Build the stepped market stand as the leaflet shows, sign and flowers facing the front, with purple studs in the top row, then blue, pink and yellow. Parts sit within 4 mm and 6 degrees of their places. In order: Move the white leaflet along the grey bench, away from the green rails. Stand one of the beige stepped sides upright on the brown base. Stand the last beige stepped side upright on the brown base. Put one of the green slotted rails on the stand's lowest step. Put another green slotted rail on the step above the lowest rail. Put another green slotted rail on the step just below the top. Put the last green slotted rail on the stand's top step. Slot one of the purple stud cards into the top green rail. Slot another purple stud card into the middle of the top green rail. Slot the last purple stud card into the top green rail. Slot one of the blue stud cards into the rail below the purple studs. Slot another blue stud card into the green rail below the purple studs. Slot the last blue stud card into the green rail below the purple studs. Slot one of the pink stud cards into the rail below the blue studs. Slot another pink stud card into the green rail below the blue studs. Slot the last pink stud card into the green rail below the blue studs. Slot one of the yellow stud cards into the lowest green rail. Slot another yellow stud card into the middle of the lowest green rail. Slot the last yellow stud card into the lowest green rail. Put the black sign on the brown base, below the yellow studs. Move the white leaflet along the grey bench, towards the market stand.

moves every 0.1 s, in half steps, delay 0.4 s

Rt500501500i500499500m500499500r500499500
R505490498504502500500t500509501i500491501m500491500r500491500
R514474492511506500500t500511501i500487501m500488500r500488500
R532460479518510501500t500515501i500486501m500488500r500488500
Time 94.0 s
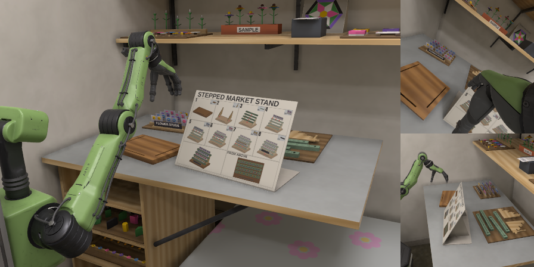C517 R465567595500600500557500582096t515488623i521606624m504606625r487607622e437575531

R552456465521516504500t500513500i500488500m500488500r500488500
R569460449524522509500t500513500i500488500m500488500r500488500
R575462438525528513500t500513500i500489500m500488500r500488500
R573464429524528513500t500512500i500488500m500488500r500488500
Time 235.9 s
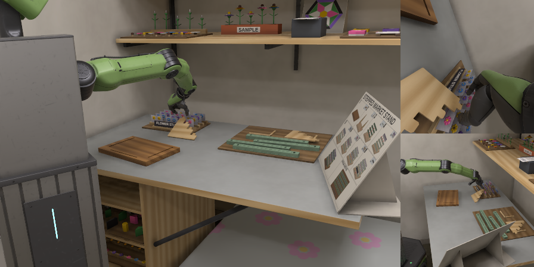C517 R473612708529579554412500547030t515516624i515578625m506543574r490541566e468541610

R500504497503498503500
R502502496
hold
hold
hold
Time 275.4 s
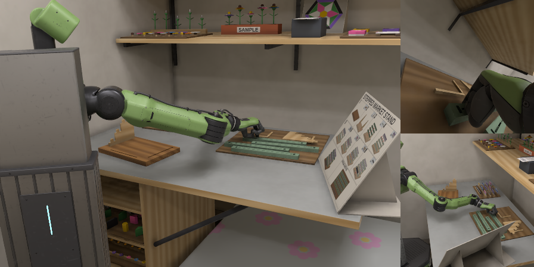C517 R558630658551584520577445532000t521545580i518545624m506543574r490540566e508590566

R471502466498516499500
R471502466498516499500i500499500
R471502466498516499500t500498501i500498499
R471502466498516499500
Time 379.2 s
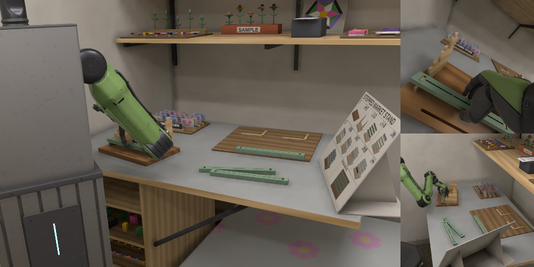C517 R425622629497600505565498576033t514523624i524570625m507570626r490540565e461600559

R500466500e501464499
R500464500e501460499
R501476499e501474499
R500490500
R500498500
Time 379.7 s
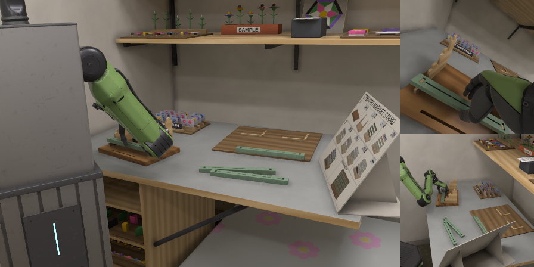C517 R425619630497600505564498576033t514523624i523571625m507570626r490540566e461598560

hold
hold
hold
R500494500
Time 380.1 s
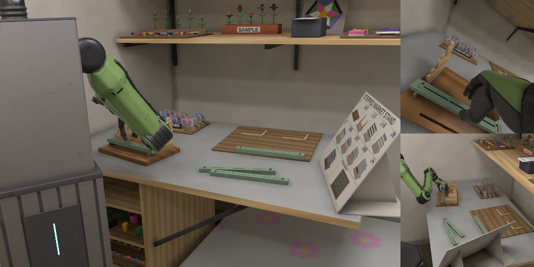C517 R425615629497600505565498576033t514523624i523571625m507570626r490540566e461592559

R500484500e500484500
R500480500e500478497
R500486500e501484499
hold
hold
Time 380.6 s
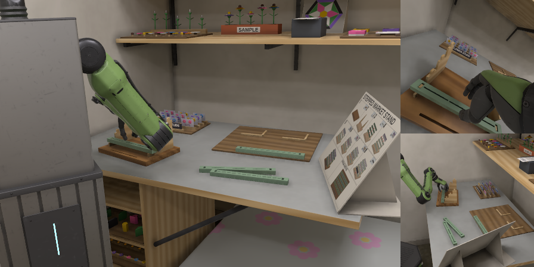C517 R425614629497600505565498576033t514523624i523571625m507570626r490540566e461592560

hold
hold
R501498501501500499500t501501500i500499500
R516488509503498494500
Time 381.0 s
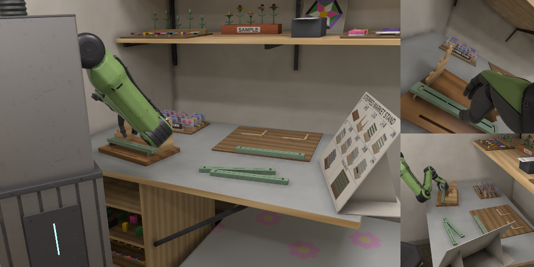C517 R425611629497600505565498576033t514523624i523571625m507570626r490540566e461589559

R533480520504498487500
R556482537505496480500
R575490552505494474500
R592494560503494470500
R602496564505492469500
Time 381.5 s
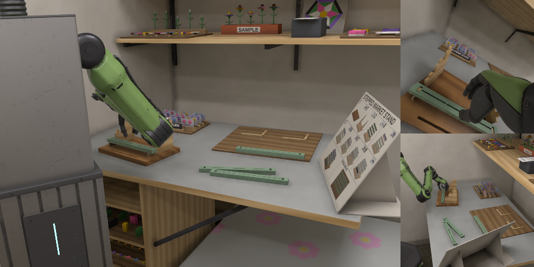C517 R427610630499600506564496577032t515523624i523570625m507570626r490540566e462588560

R607496565505492469500
R609498562503492470500
R609498559503490473500
R612498556504490476500
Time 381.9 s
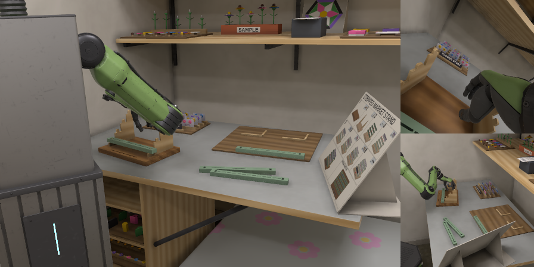C517 R443608641517598509559482579032t515524624i523570625m507570626r490540566e472579565

R616498552502490477500
R619500546501490479500
R621502538501490482500
R624502529501488484500
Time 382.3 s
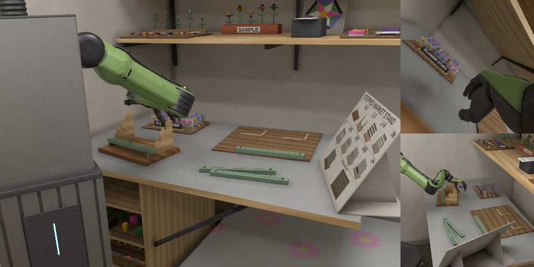C517 R467607655537592513548469582032t515524624i523570625m507570626r490540566e482566568

R625504519500486486500
R628508508498486490500
R627512494497486497500
R625514478496486502500
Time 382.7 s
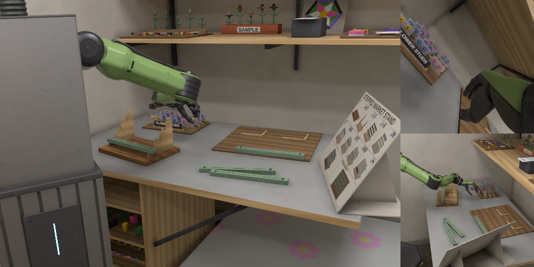C517 R493607665550585517537462585031t515524624i523570625m507570626r490540566e487555570

R621516460492488506500
R613520444489490512500
R601522428489492517500
R590522414486494523500
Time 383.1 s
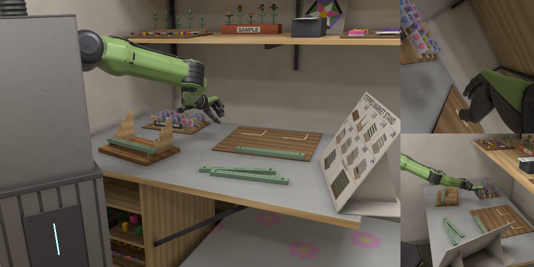C517 R521609668554582521525461589032t515524624i523570625m507570626r490540566e492545570

R576518402485500527500
R565514391484504529500
R553510385481510529500
R541508384480514530500
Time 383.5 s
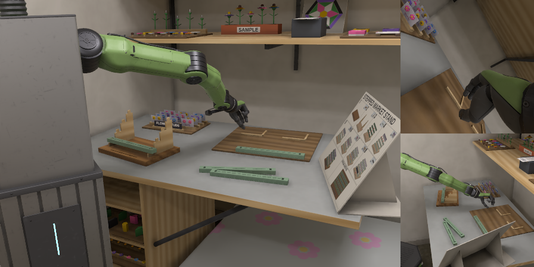C517 R546614656545587519520469593032t515524624i523570625m507570626r490540566e494539568

R527508402482516525500
R518508426488516516500
R509512453492512509500
R502514474496506502500
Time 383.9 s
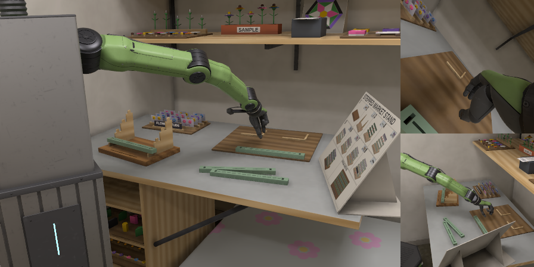C517 R560618632526596507527486595032t515524624i523570625m507570626r490540566e496538564

hold
R499502499
hold
hold
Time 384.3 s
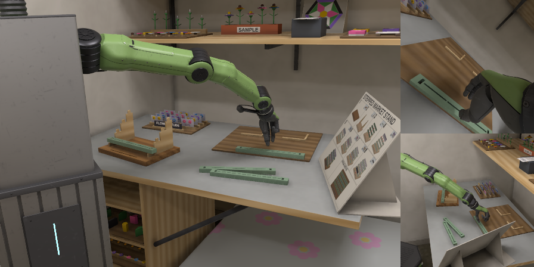C517 R564620615512599496539499592032t515524624i523570625m507570626r490540566e497537560

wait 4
R497502500
R496504502500502500500
hold
hold
hold
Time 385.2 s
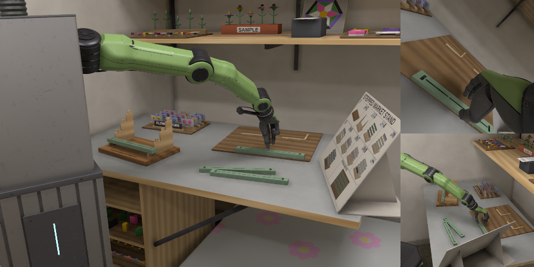C517 R564621614513599495539500592032t515524624i523570625m507570626r490540566e498537560

hold
R500502500
R500510500e500512500
R500524500e500526500
R500532500e500534500
R500530500e500530500
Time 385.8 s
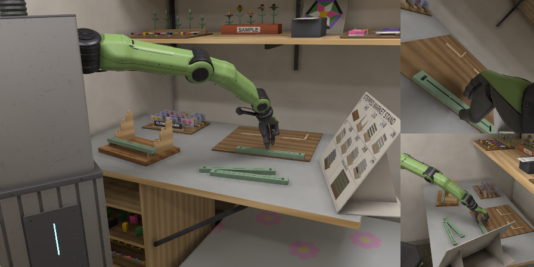C517 R564622614513599495540500592032t515524624i523570625m507570626r490540566e498537560

R500518500e500518500
R500504500
hold
hold
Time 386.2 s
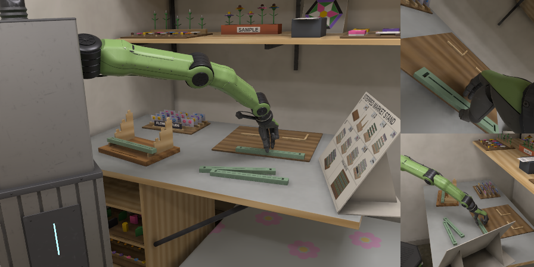C517 R564626614513599495540500592032t515524624i523570625m507570626r490540566e498541560

hold
Rt500505500i500495500m499494500
hold
Ri500495500m500494500
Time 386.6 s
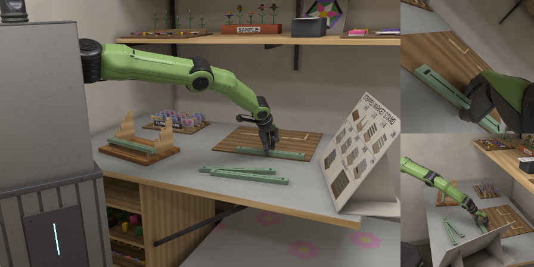C517 R564628614513599495540500592032t515524624i523570625m507570626r490540566e498544560

Rt500499500i500494500
Rt500503499i500498499m500498499
Rt500507498i500498499m500497498r500500497
Rt500509498
Ri500497499m500497499r500500497
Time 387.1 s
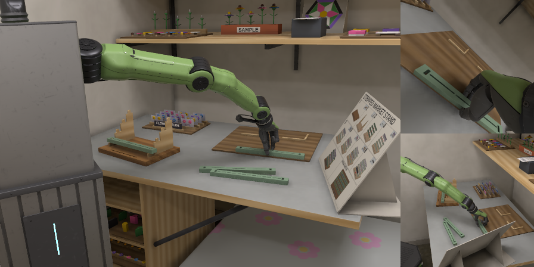C517 R564628614513599495540500592024t515527624i523566626m506566626r490540566e498544560

Rr500500497
Rr500500497
Rt501507499
Rr500499500
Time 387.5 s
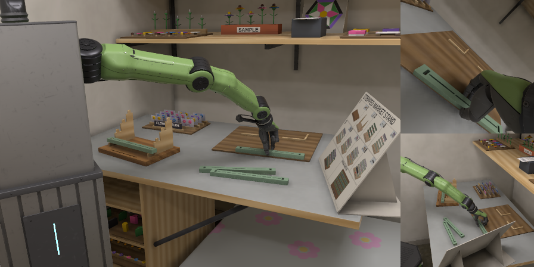C517 R564629614513599495540500592023t515527624i524565625m507565625r490540564e498544560

Rr500499500
hold
Rr500499500
hold
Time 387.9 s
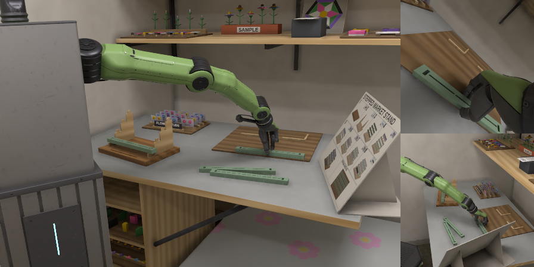C517 R564629614513599495540500592022t515527624i524565625m507565625r490540561e498544560

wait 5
R500496500
R500486500e500488500
R499472499e500472500
R499462499e500462497
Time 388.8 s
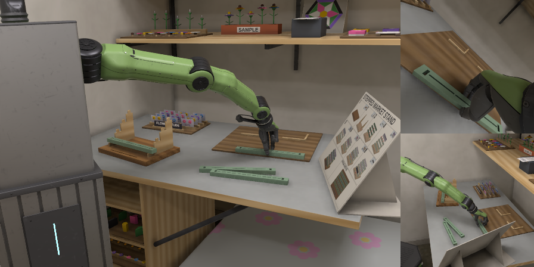C517 R564629614513599495540500592022t515528624i524565625m507565625r490538561e498544560

R499466499e501466499
R499482499e500482500
hold
hold
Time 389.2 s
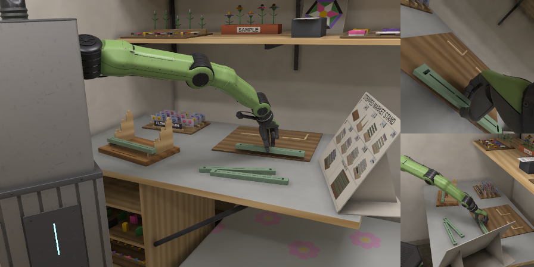C517 R564624614513599495540500592022t515528624i524565625m507565626r490538561e498541560

hold
hold
R495488517501496499500
R487480537503492500500
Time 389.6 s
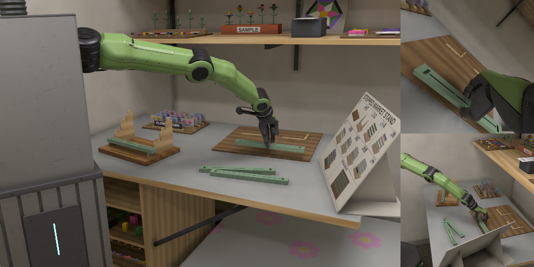C517 R564621614513599495540500592022t515528624i524565625m507565626r490538561e498536560

R475484559507490498500
R464492576513490493500
R454496589515490487500
R446496595517490485500
R442494596518492484500
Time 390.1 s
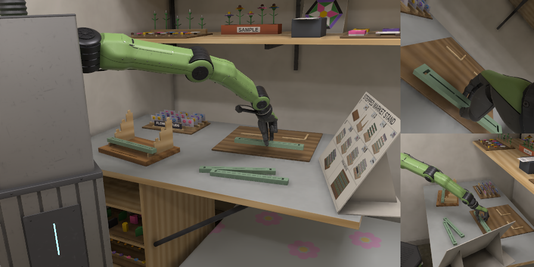C517 R563619618513599496537499593022t515528624i524565625m507565626r490538561e497536562

R438490595519496482500
R433482591521500484500
R429474587521502484500
R424468580519504485500
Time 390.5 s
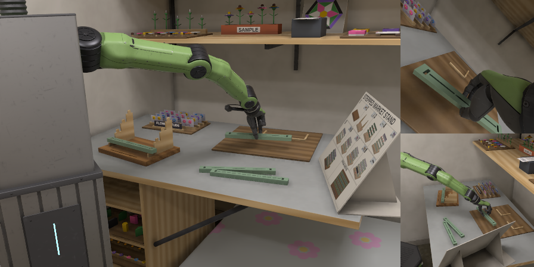C517 R554618637521598508530486595022t516528624i524565625m507565626r490538561e496535566

R420464573518508487500
R417456565518512490500
R414450559518516492500
R414444551515518495500
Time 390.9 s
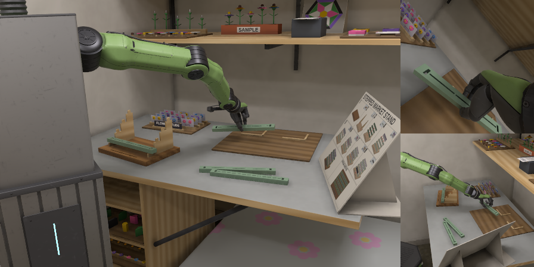C517 R540614657533592522526469591022t516528624i524565625m507565626r490538561e494536569

R411440542514518500500
R410432534513520504500
R416430525513520507500
R433438516510514507500
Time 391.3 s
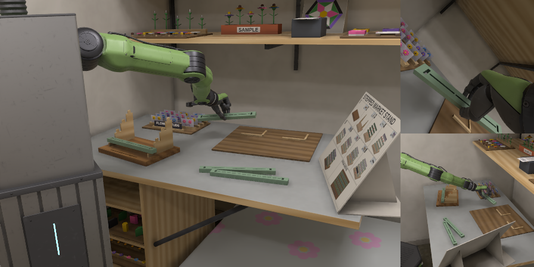C517 R522605672543585530531455584022t516528624i524565625m507565626r490538561e492540571

R451450508506510505500
R468466505504506504500
R480478503503504503500
hold
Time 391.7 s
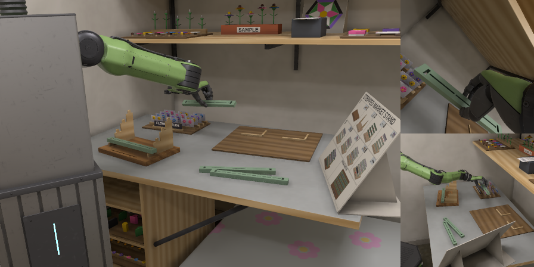C517 R503591680545583532544448573022t516528624i524565625m507565626r490538561e487548575

R497498500
hold
hold
hold
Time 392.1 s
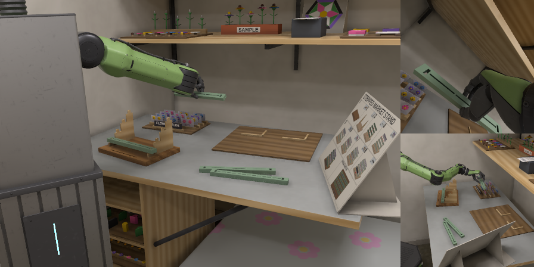C517 R495583681544584532550447569022t516527624i524565625m507565626r490538561e484551578

B501500499
B506500489
B516500472
R501500501 B526499455
B532498445
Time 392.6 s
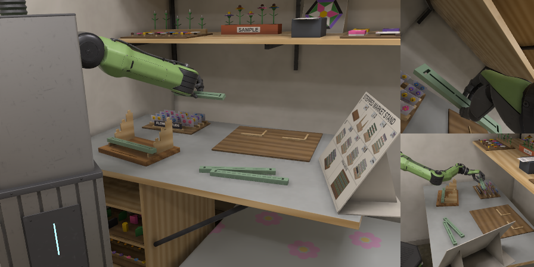C517 R494583682544584532550447569022t516527624i524565625m507565626r490538561e484551578

R502502501 B532498445
B527499455
R499498497502500501500 B519499470
R497496498 B507500486
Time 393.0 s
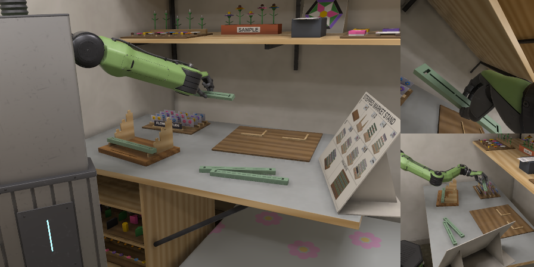C517 R509582677547584528556447564022t516527624i524565625m507565626r490538561e487550576

R496496500 B495500489
B485500478
R502496492 B477501460
R505498491 B470501445
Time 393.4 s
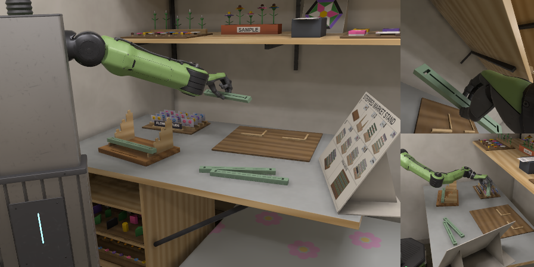C517 R525583671550584522564447556022t516527624i524565625m507565626r490538561e493550572

B465502437
B461502431
R499498497 B460503430
B461502432
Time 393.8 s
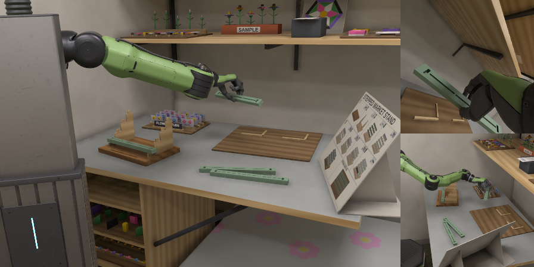C517 R539583651552584517568447550022t516527624i524565625m507565626r490538561e497550559

B465502439
B471502448
R497498506 B478501461
R497498506 B486501479
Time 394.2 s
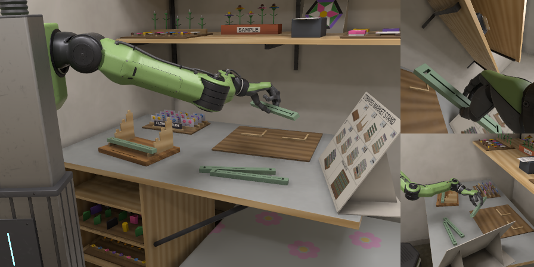C517 R567583598554584507577447535022t516527624i524565625m507565626r490538561e507550518

hold
R497500508 B498500507
B496500518
B492500528
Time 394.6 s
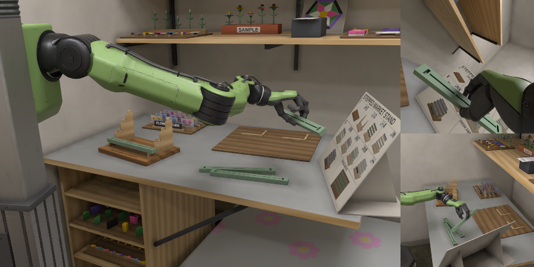C517 R579582560555584499581447524022t516527624i524565625m507565626r490538561e508550486

B488500537
R496496499 B485500547
B483500555
B481499563
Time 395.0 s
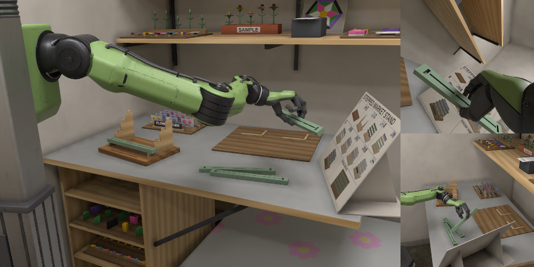C517 R576583565554584500581447526022t516527624i524565625m507565626r490538561e507551485

B479499569
B478499574
R498498499 B476498577
B476498580
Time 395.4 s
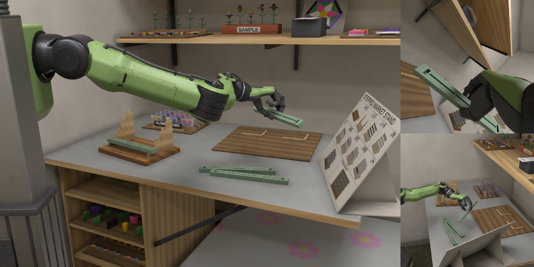C517 R561582585554584509576447538022t516527624i524565625m507565626r490538561e505551495

B475498580
R499500502 B475498580
R500500500500498500500 B476498578
B477498575
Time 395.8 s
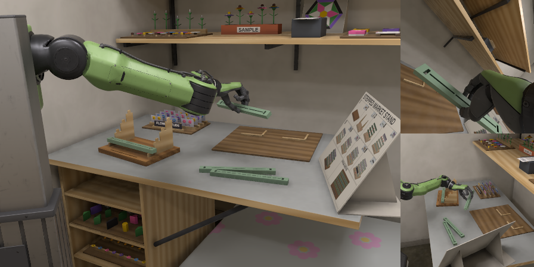C517 R532582612550584520566447554022t516527624i524565625m507565626r490538561e498551512

B478498569
R500500500500500500500 B480499563
B483499556
B485499549
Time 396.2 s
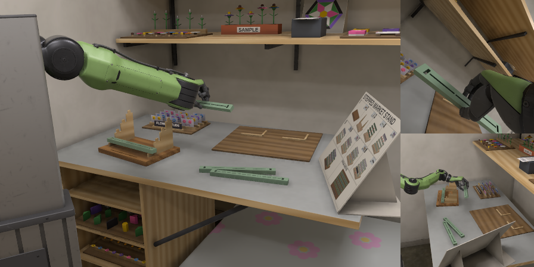C517 R496582633544584532551447568022t516527624i524565625m507565626r490538561e486551527

R500500500 B488499540
B491499529
B494499519
R502500499 B497500509
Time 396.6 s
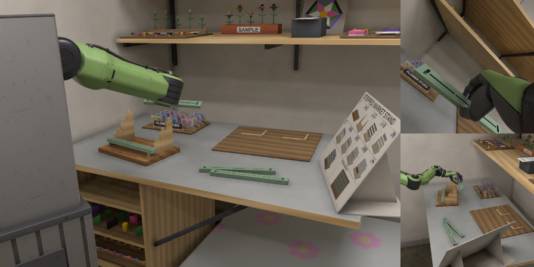C517 R464582643537584540537447577022t516527624i524565625m507565626r490538561e474551538

R503500501500502500500
hold
hold
hold
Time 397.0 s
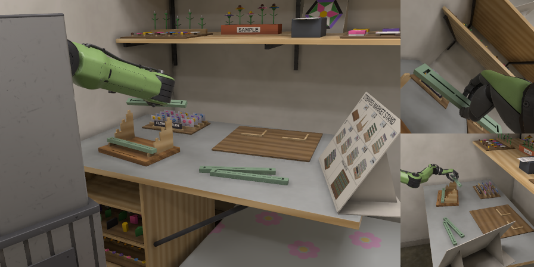C517 R450582645534584543531447579022t516527624i524565625m507565626r490538561e468551542

hold
R500492500
R500480500e500482500
R499464498e500464500
R501450497e500454500
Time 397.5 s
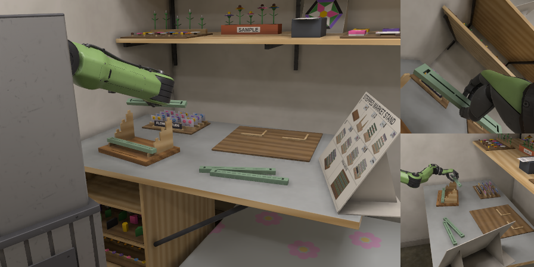C517 R451582645534584542531447579022t516527624i524565625m507565626r490538561e467551542

R501446497e501452502
R499448498e500454500
R500452500e500456500
R500456500e500456500
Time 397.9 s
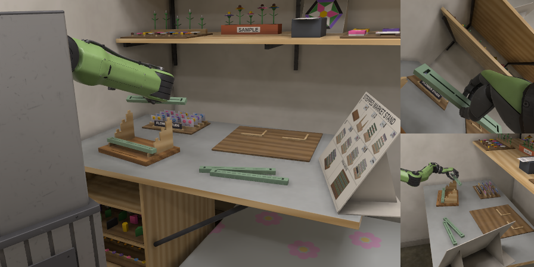C517 R451578646535584542531447579022t516527624i524565625m507565626r490538561e467547542

R501460497e500458500
R501470497e501464497
R500484500e499480498
hold
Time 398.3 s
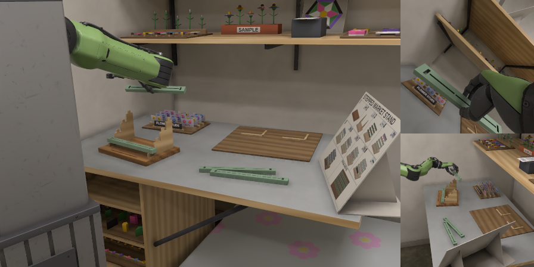C517 R451567645535583543531447579022t516527624i524565625m507565626r490538561e467536542

hold
hold
R499498498
R498500497
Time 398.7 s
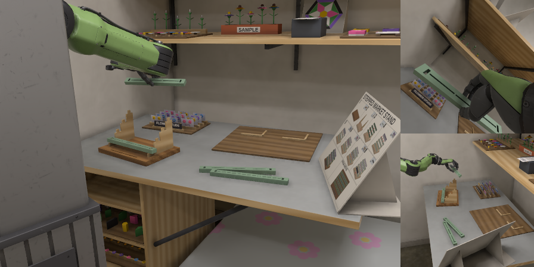C517 R451561645534584542531447579022t516527624i524565625m507565626r490538561e467529542

R496516490494506501500
R490536485487512506500
R475554478479516508500
R458564474471518511500
